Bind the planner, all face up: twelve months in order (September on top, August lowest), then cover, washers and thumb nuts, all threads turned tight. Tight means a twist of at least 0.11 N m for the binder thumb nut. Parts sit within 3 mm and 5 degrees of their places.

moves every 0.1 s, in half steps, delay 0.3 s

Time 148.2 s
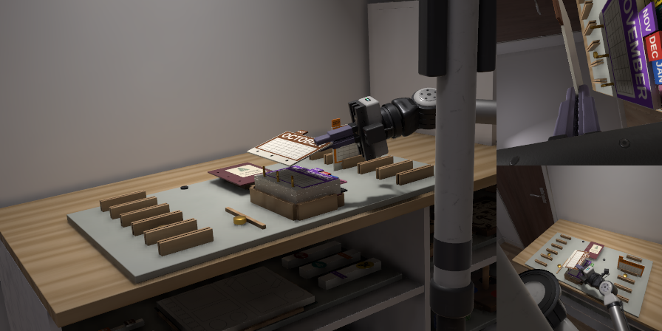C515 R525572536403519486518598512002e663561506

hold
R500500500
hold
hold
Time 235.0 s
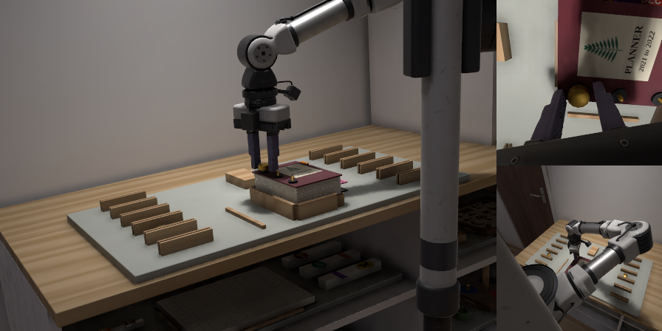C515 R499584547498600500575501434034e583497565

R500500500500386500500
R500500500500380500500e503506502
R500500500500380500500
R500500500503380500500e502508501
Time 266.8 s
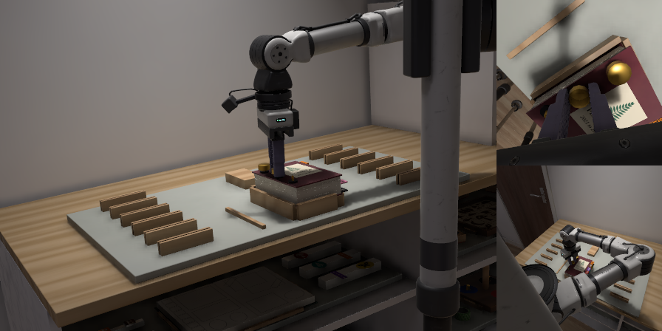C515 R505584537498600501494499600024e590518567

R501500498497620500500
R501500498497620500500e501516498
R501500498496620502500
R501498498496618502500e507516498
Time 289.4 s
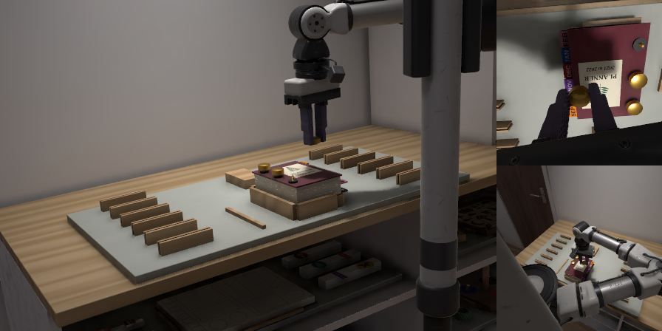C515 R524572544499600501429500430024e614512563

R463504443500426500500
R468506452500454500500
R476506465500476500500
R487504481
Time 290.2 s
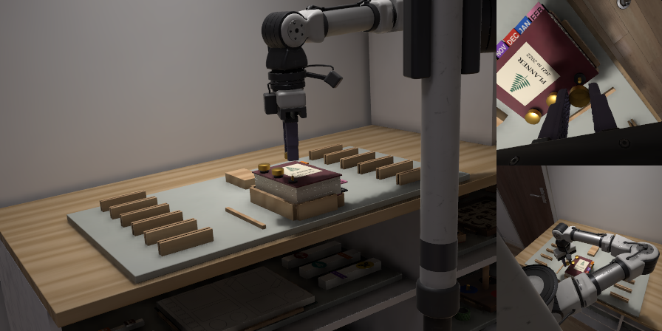C515 R512574526499600501506501400024e592514567

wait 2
R500516500502500501500
R500532500e496506502
R500536500503500500500e496510499
R500528500e497510500
R500522500e500512500
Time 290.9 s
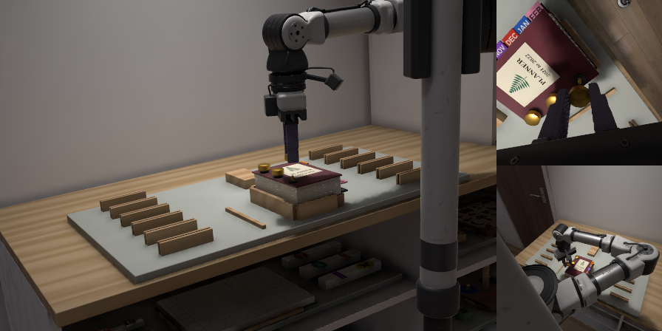C515 R512576526498600501506501400024e592514567

R500518500e500508500
R500516500
R500514500
R500510500
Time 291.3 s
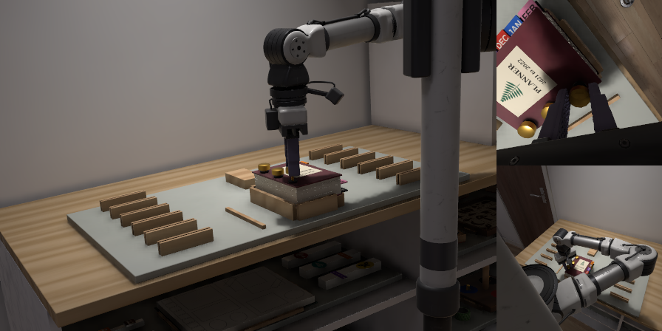C515 R512582526498600502505502400024e592516567

hold
hold
R500506500499546502500
R500506500499592502500
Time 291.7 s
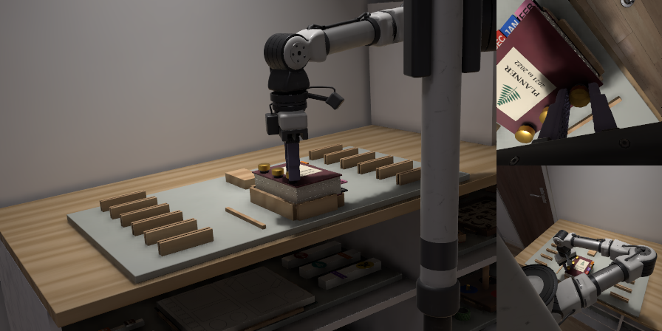C515 R512583526498600502505502400024e592517567

R500506500498618503500e500518497
R500506500498620503500
R500504500498620503500
R500504500497620500500
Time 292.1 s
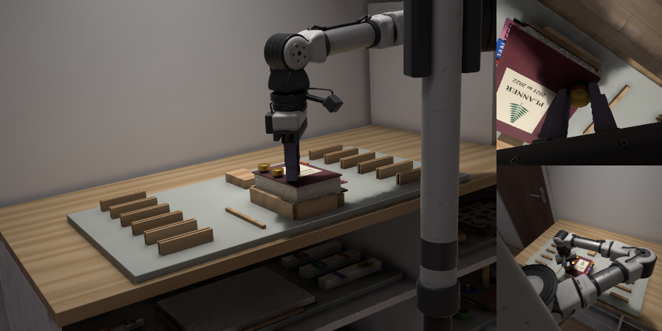C515 R512583526498600502467501406024e592519567

R500504500497620500500e500524497
R500504500498622503500
R500504500498622503500
R500504500498622503500e501524496
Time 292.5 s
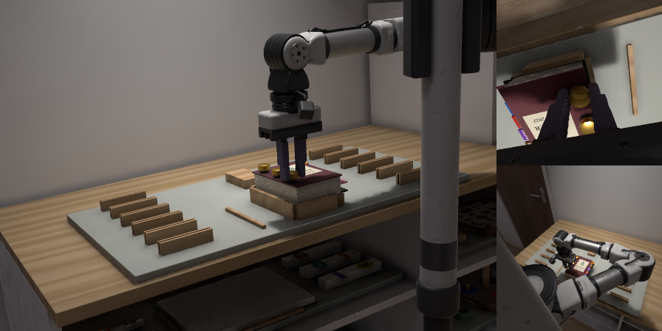C515 R511583526498600502408499461024e592524567

R500504500497620500500
R500504500499620502500
R500504500498620503500
R500504500498622503500e505532494
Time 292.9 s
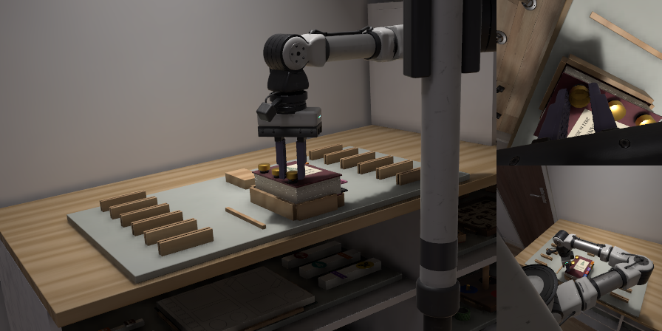C515 R511584526498600502409497542024e592528566

R501504498498622503500
R501504498497620500500e500530493
R501504498496620502500e503500500
R501504498496620502500e503492502
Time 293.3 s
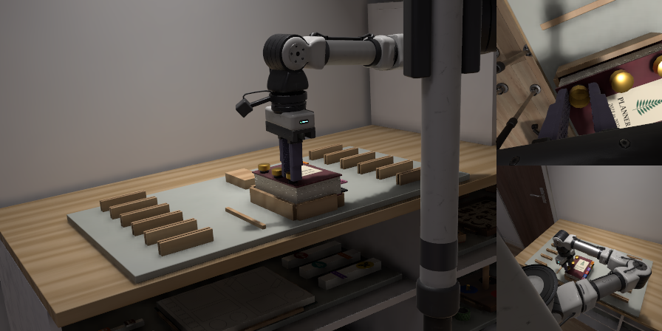C515 R511584526498600502471497596024e592534565

R502504497498622503500
R502504497496622502500e502508497
R502502497496620502500e500494500
R502502497496620502500
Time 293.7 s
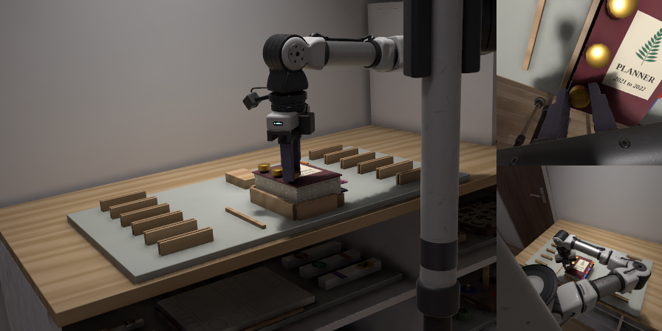C515 R511584526498600502551499586024e592535565

R501502496498620503500e502514497
R501502496498618503500e503492502
R501502496498600503500
R500502497498576503510e504504498
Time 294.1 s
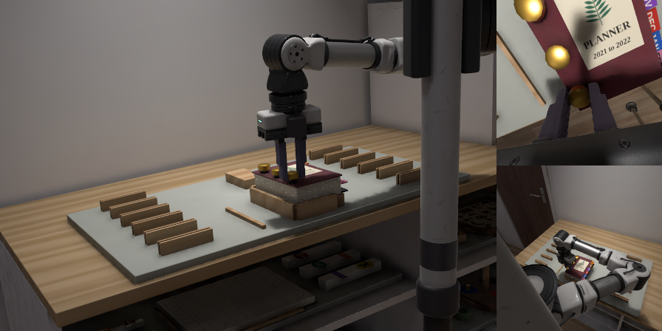C515 R511584526499600502598501520024e592536564

R500502497498544503507
hold
hold
R500500500500492500500
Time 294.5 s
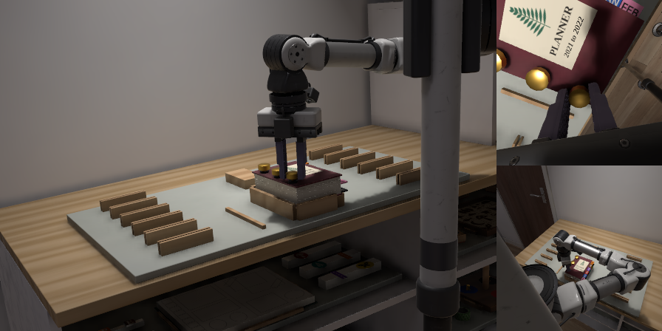C515 R511584526499600502591502458024e592536564

R500500500501454498500
R500500500501412498500e498474506
R500500500501386498500
R500500500501382498500
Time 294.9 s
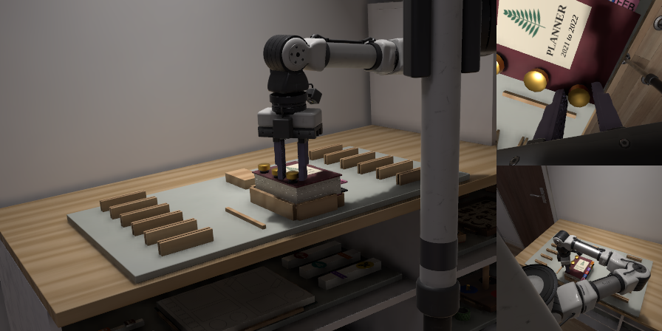C515 R511584526498600502591502459031e593537564

R500500500501380498500e499470504
R500500500501380498500
R500500500501380498500
R500500500502382497500e496472505
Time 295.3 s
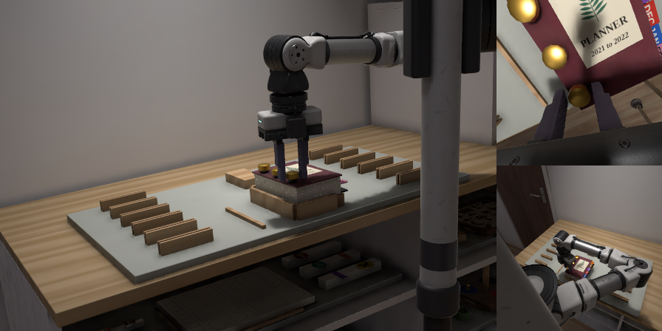C515 R511584526498600502594501535031e592532565

R500500500502382497500
R500500500501380498500
R500500500501380498500e500476503
R502500501501380498500
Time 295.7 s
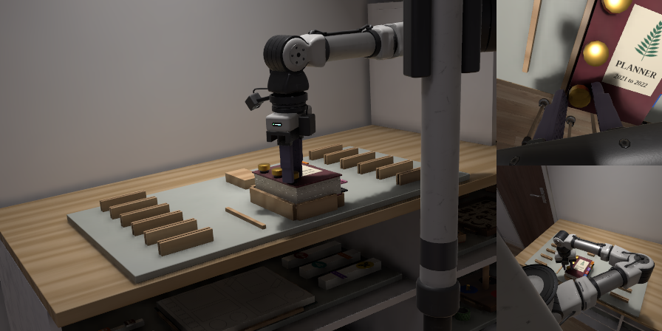C515 R511584526498600502537499593031e592527566

R500500500502380497500
R500500500502380497500e496478502
R500500500501382498500
R500500500501382498500e499474502
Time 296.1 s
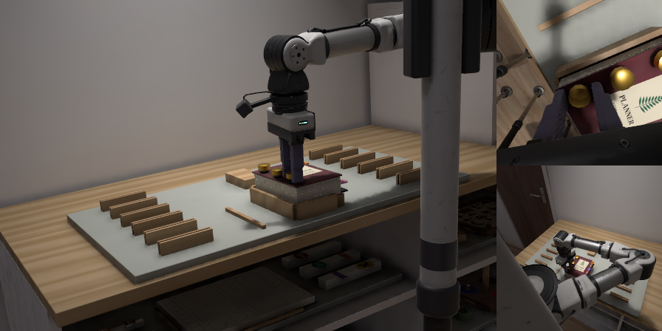C515 R511584526498600502456498590031e592522567

R500500500501380498500
R500500500501380498500
R500500500501380498500e497484500
R500500500501380498500
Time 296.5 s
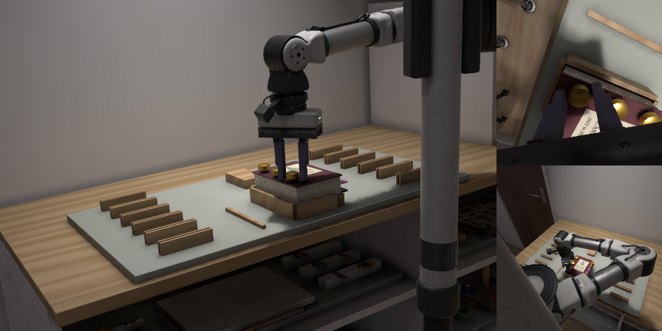C515 R511584526498600502404498528031e591517567

R500498500503380500500
R500500500501382498500e497484500
R500500500502382497500
R500500500501384498500
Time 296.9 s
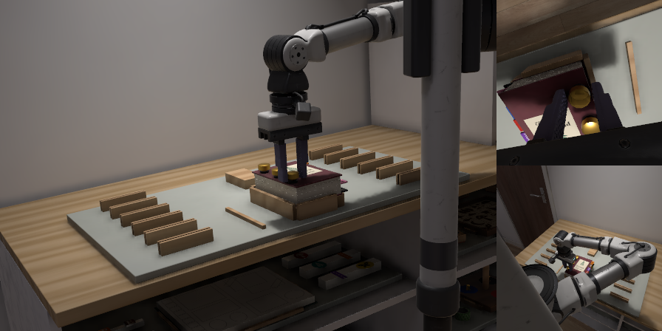C515 R511584526498600501415499447031e591514567

R500500500501400498500e500490500
R502500501501424498500
R500500500500458500500
R500500500500484500500
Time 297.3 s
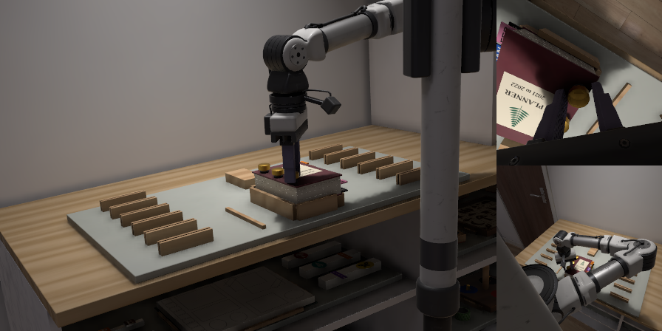C515 R511584526498600502480501402031e590511567

hold
R500500500500500500469
hold
hold
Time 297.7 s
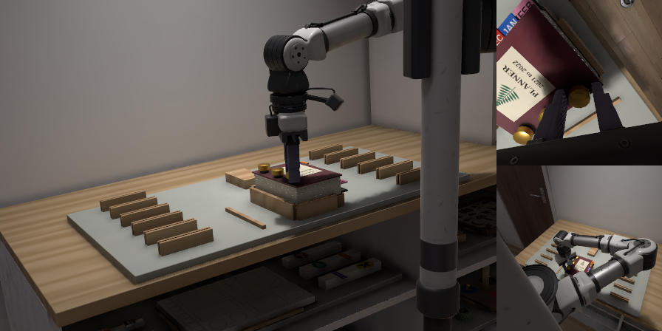C515 R511584526498600502506502400031e590510567

hold
hold
hold
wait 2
R500500500500546500500e499500502
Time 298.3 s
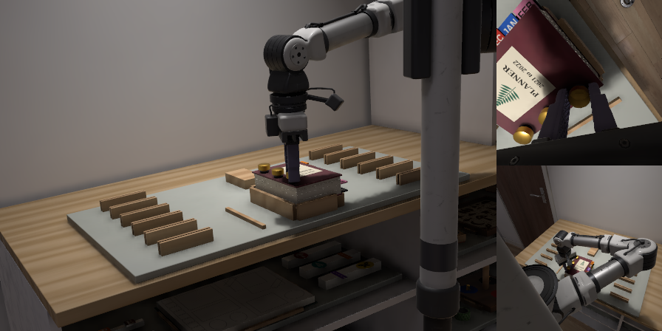C515 R511584526498600502506502400024e590510567

R500500500499594502500
R500500500499618502500e502510501
R500500500498620503500
R500500500498620503500
R500500500498620503500e503514500
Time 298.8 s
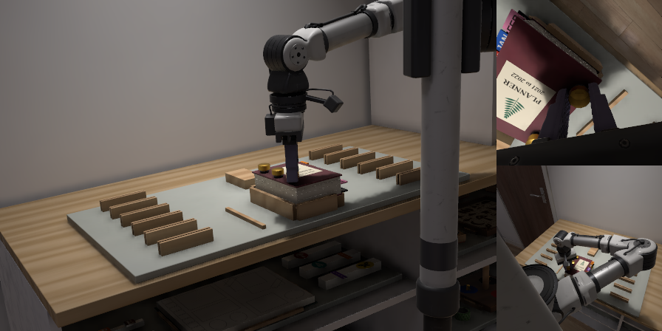C515 R511584526498600502476501403024e590511567

R500500500499618502500
R500500500499618502500
R500500500498620503500e507518500
R500500500498620503500
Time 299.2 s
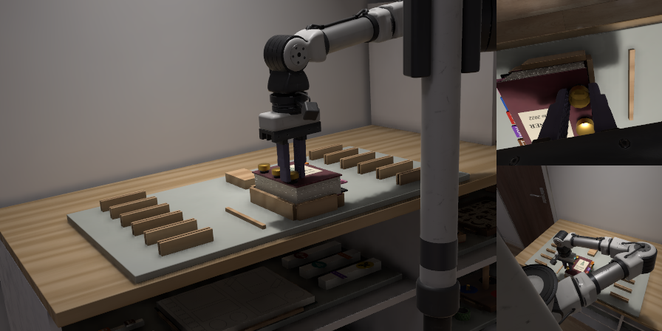C515 R511584526498600502412499453024e591514567

R500500500498620503500
R500500500498620503500e504516498
R500500500498620503500
R500500500499620502500
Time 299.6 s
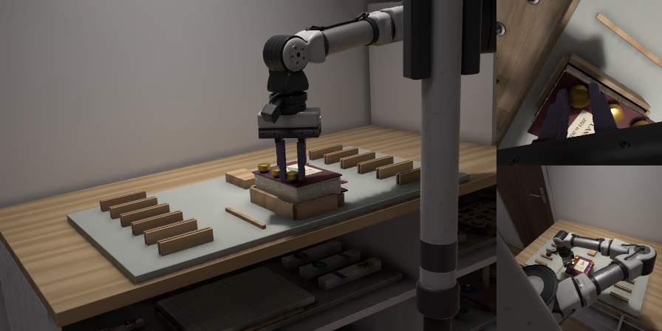C515 R511584526498600502406498533024e591517567

R501500498499620502500e501520498
R501500498499618502500
R501500498498618503500
R501500498498620503500e504524495
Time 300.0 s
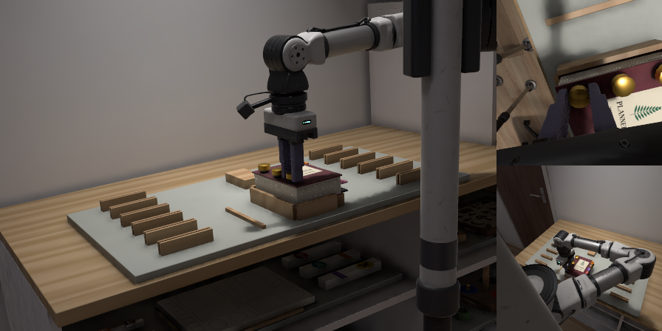C515 R511584526498600502461498592024e592521567

R501500498498620503500
R501500498497620500500e501522496
R501500498496618502500
R500500497498618503500
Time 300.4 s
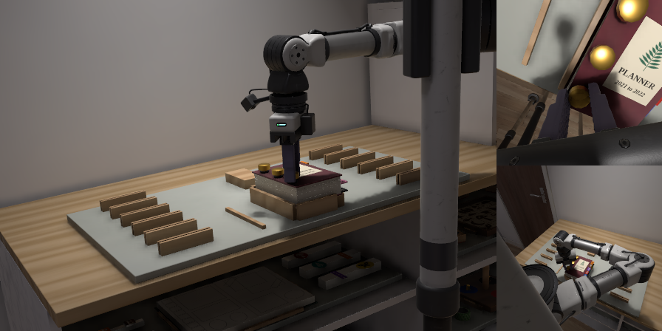C515 R511584526498600502542499591024e592526566

R500500497498620503500e502528494
R500500497498616503500
R500498497498598503500
R500498497498576503510e504520495
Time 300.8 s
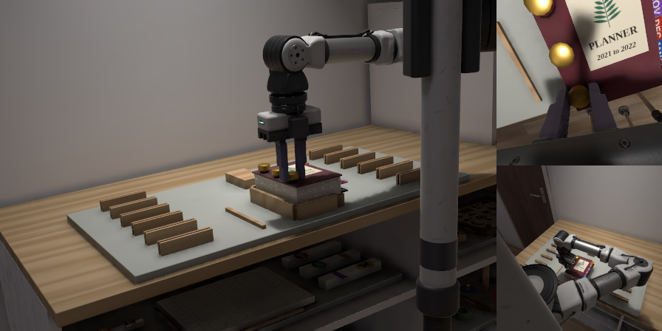C515 R511584526499600502595501530024e592531566

R500498497499544502507
hold
hold
hold
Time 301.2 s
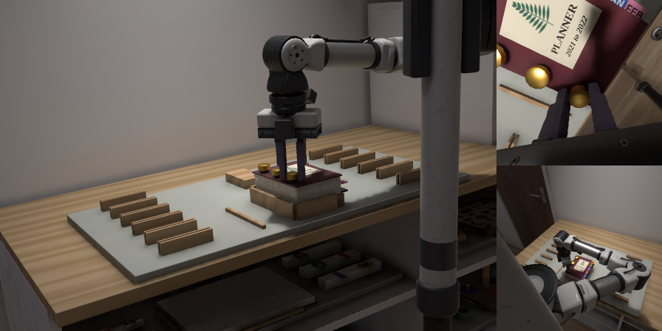C515 R511584526499600502592502462024e592536564

hold
R500502500500492500500
R500500500500454500500
R500500500501410498500
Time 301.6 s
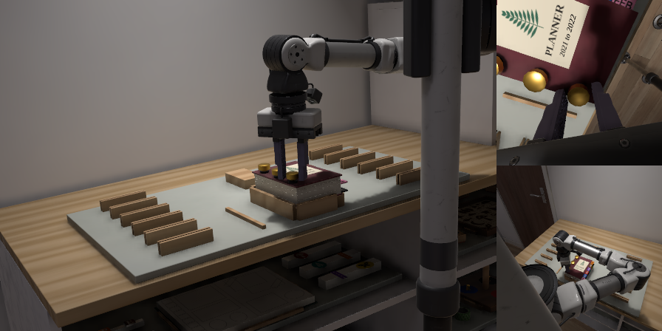C515 R511584526499600502589502455031e592536564

R500500500501386498500e502468507
R500500500501382498500
R500500500501382498500
R500500500501380498500e499472504
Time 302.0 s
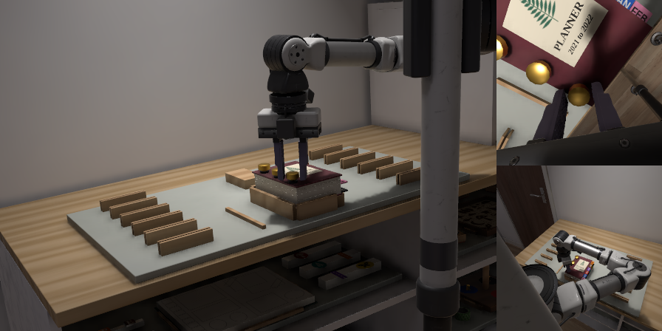C515 R511584526498600502599502484031e592535565

R500500500501380498500
R500500500501380498500
R500500500502380497500e498474503
R500500500502380497500
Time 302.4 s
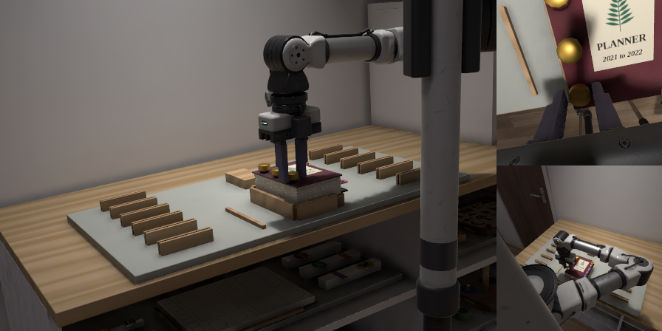C515 R511584526498600502579500562031e592529566

R499500502501382498500e496474502
R500500500501382498500
R502498501501380498500
R500500500501380498500e499476502
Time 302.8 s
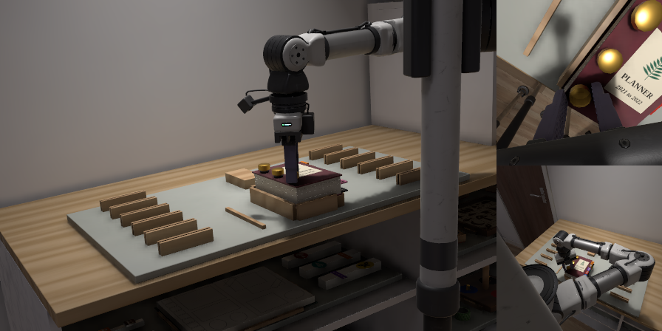C515 R511584526498600502506498600031e592523567

R500500500501380498500
R500500500504380498500
R500500500501380498500
R500500500501382498500e497478500
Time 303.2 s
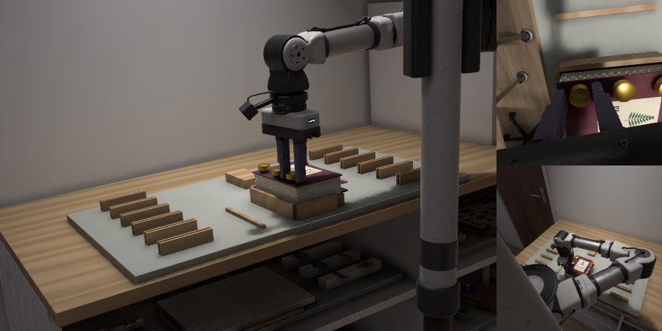C515 R511584526498600501431498572031e592519567

R502500501501382498500
R500500500503380500500
R500500500501380498500
R500500500502380497500e494482501
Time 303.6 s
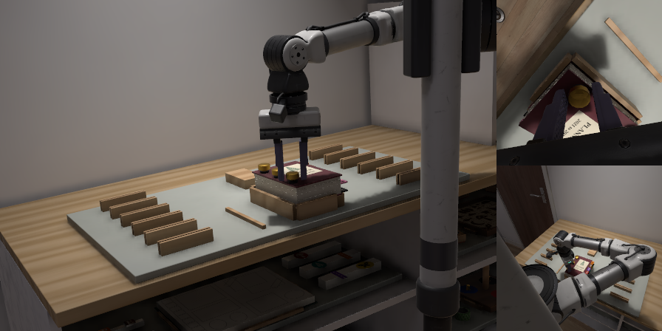C515 R511584526498600501400498497031e591516567

R500500500502382497500
R500500500501384498500
R500500500501402498500e500488500
R500498503501424498500
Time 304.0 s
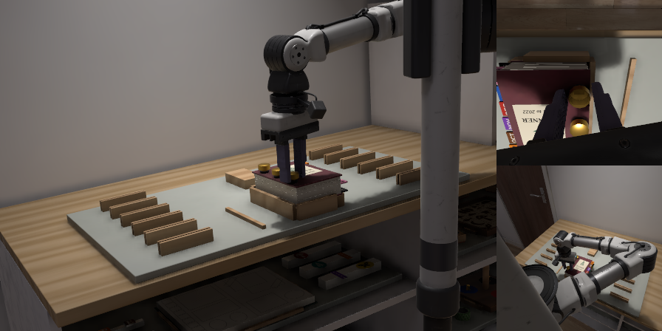C515 R511584526498600502435500424031e591513567

R500498500500458500500
R500500500500484500500
hold
R500500500500500500469
